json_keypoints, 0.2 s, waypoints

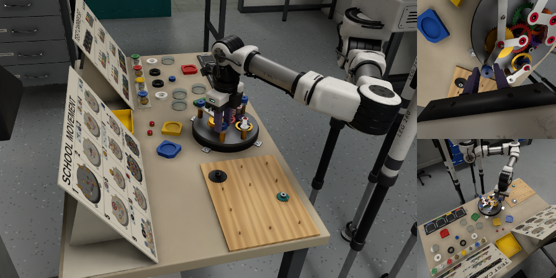R 649 48 86, 0 0 -100, -79 -62 1, 31. Base. Camera 920 881 702, -21 -77 -61, -97 24 4
{"arm": {"points": [649.5, 48.7, 205.9, 669.2, 63.9, 85.7, 628.8, 32.3, 86.0]}, "base": [0.0, 0.0, 0.000]}

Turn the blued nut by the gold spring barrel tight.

{"arm": {"points": [650.0, 48.6, 206.3, 658.4, 72.2, 86.2, 640.3, 24.3, 86.4]}, "base": [0.0, 0.1, 0.000]}
